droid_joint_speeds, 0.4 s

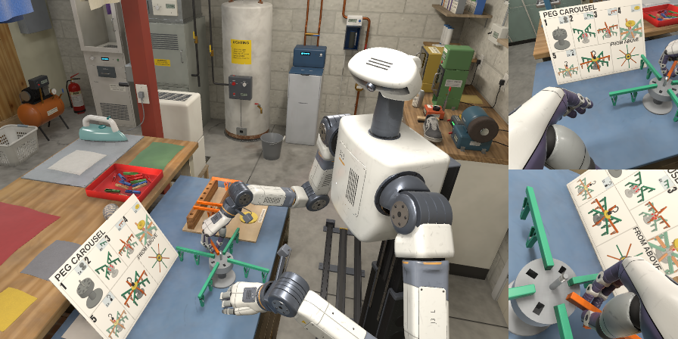R joints -2 19 -6 114 19 -72 -2, 484 -232 102, 3 -3 -100, 97 25 2, 5, tips 14 37 125, 23 57 125, 6 58 125, -10 43 56, -22 42 51. L joints 10 41 -19 127 58 -69 30, 427 123 228, -18 -47 -87, -93 36 1, 96, tips 15 12 123, 21 -106 124, 4 -106 125, -13 -107 122, -28 -104 102. Torso joints 878. Base. Camera 559 777 1016, -18 -84 -51, -98 21 1

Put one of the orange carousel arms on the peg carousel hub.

[0.01, 0.01, 0.01, 0.03, 0.01, -0.04, 0.01, 0.85, 0.000, -0.037, 0.008, 0.002, 0.023, 0.003, 0.001, 0.026, 0.007, 0.000, 0.000, 0.000, 0.000, 0.000, 0.000, 0.00, 0.00, 0.00, 0.00, 0.00, 0.00, 0.00, 0.00, 0.000, 0.000, 0.000, 0.000, 0.000, 0.000, 0.000, 0.000, 0.000, 0.000, 0.000, 0.000, 0.000, 0.000, 0.000, 0.000, 0.000, 0.000, 0.000]
